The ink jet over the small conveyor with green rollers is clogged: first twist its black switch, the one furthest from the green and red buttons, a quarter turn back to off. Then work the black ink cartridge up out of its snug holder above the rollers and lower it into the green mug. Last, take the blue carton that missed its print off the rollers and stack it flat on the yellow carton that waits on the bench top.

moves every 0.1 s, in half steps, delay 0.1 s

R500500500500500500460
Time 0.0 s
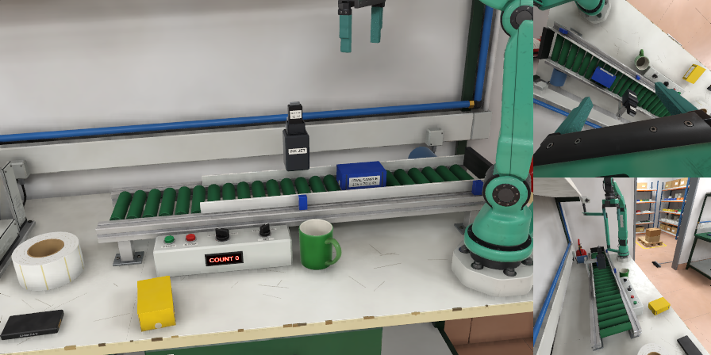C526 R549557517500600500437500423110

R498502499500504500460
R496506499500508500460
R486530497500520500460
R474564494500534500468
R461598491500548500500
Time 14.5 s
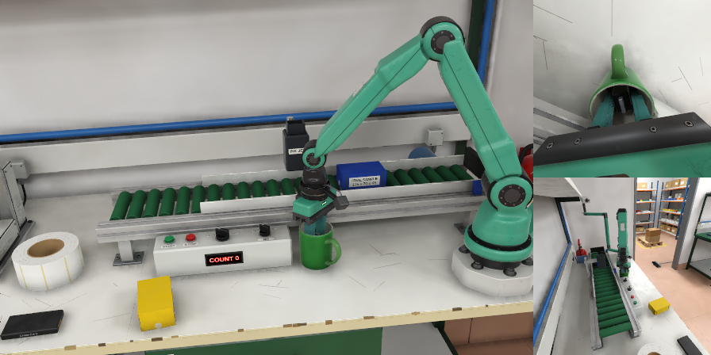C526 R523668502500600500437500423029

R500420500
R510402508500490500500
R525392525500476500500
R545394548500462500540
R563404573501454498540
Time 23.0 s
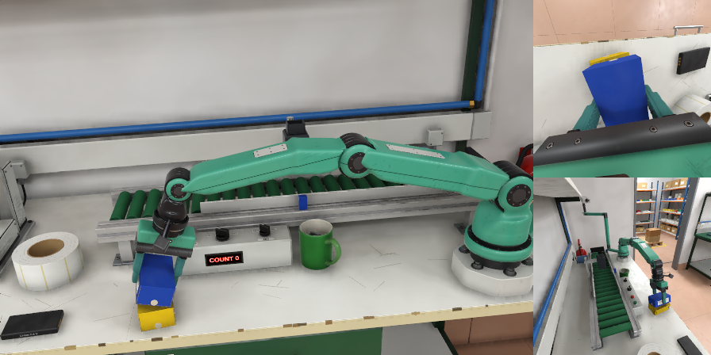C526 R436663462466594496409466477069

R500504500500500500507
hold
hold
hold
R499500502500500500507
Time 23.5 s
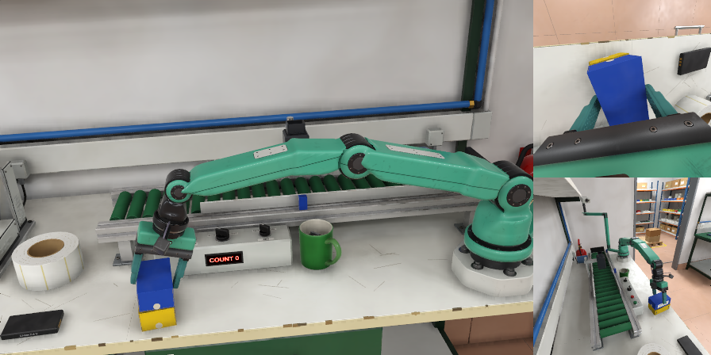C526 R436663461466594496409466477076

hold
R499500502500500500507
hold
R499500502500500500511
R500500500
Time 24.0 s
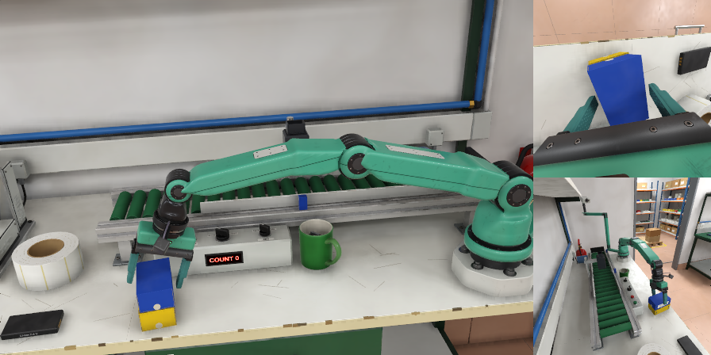C526 R436663462466594496409466477100

R502498501
R506486500
R513468501
R518446503
R525432503
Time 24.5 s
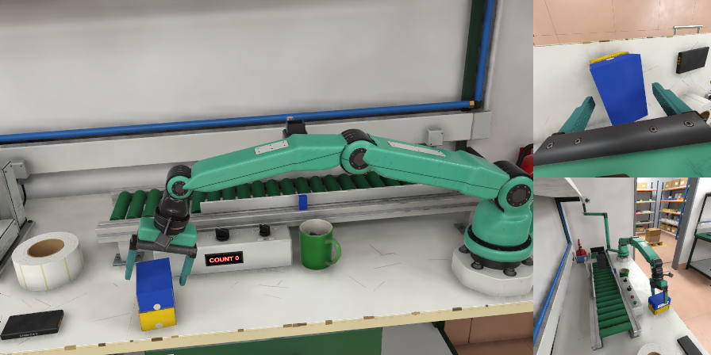C526 R437660462466594496409466477101

R529418503
R533410504
R531412504
R529422503
R521444502
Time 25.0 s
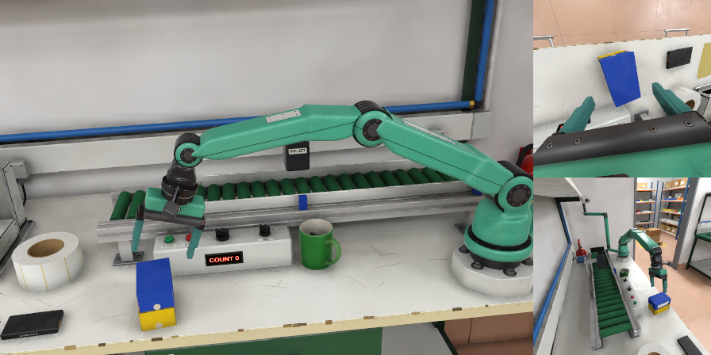C526 R443644463466594496409466477101

R514462501
R508482501
hold
hold
hold
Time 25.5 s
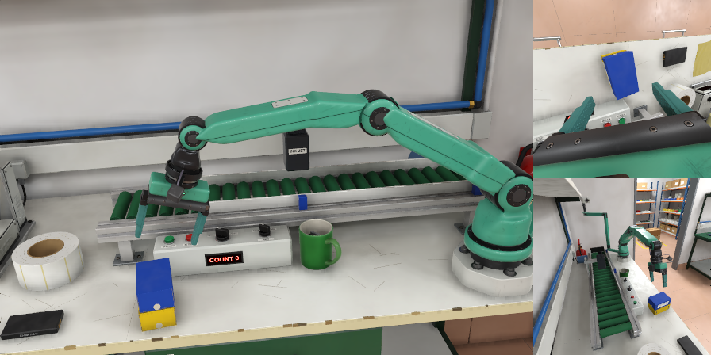C526 R446637463466594496409466477101

hold
hold
hold
hold
hold
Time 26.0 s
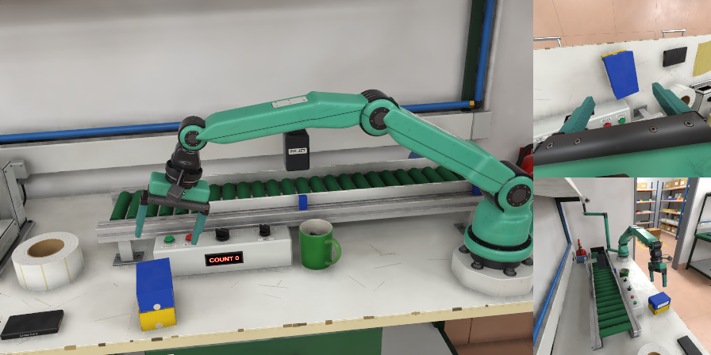C526 R446637463466594496409466477101

hold
hold
hold
hold
hold
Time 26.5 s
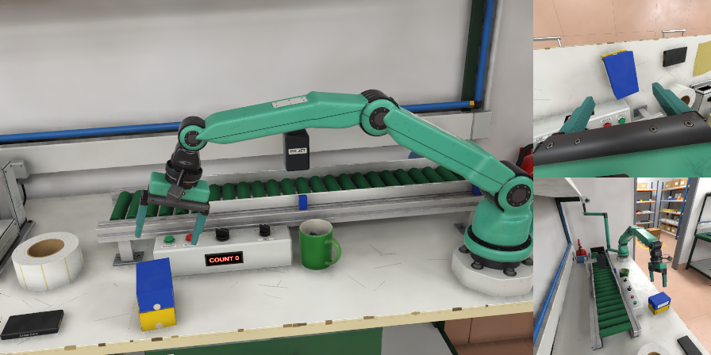C526 R446637463466594496409466477101

hold
hold
hold
hold
hold
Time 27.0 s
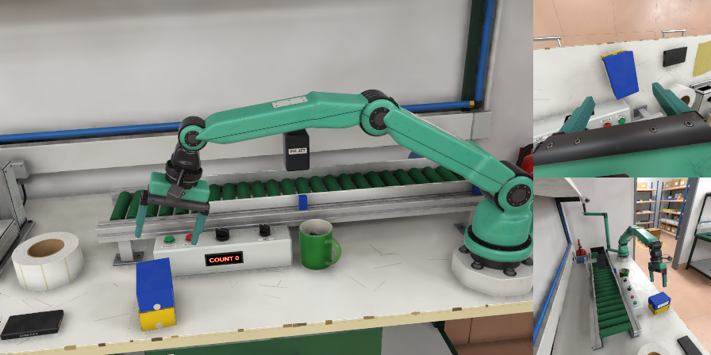C526 R446637463466594496409466477101

done
